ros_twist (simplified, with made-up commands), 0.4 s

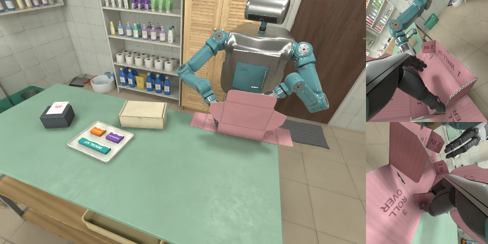R 563 -82 807, 40 11 -91, -14 99 6, 0, tips 15 39 123, 21 50 125, 4 51 123. L 463 97 880, 10 -2 -99, -16 99 -4, 96, tips 15 12 123, 21 -106 124, 4 -106 125. Base. Camera 1382 25 1465, -73 -28 -63, -38 92 3

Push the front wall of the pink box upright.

right_twist: {linear: {x: 0.000, y: -0.001, z: -0.011}, angular: {x: 0.00, y: 0.00, z: 0.00}}
right_gripper: {position: 0.000}
right_thumb: {thumb_x: 0.000, thumb_y: 0.000, thumb_z: 0.000}
right_index: {index_x: 0.000, index_y: 0.000, index_z: 0.000}
right_middle: {middle_x: -0.001, middle_y: 0.002, middle_z: 0.002}
left_twist: {linear: {x: -0.194, y: 0.015, z: 0.006}, angular: {x: -0.25, y: -0.09, z: -0.10}}
left_gripper: {position: 0.096}
left_thumb: {thumb_x: 0.000, thumb_y: 0.000, thumb_z: 0.000}
left_index: {index_x: 0.000, index_y: 0.000, index_z: 0.000}
left_middle: {middle_x: 0.000, middle_y: 0.000, middle_z: 0.000}
cmd_vel: {linear: {x: 0.000, y: 0.000}, angular: {z: 0.000}}
